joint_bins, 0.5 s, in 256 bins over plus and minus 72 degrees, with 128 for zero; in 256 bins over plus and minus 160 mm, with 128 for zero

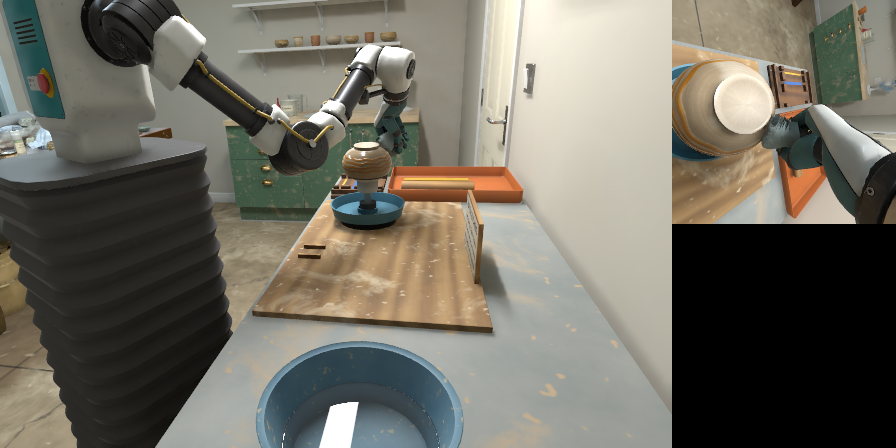R joints 35 24 91 41 -99 -66, 558 -348 188, 23 -31 -92, 41 89 -20, 0, tips 16 46 121, 22 59 125, 4 56 125, -13 51 122, -28 54 109. Torso joints 449. Base. Camera -406 -890 412, 73 58 -36, 60 -80 -5

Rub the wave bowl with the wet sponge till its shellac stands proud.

132 120 129 127 123 113 0 128 128 128 128 128 128 128 128 128 128 128 128 128 128 128 128 128 128 128
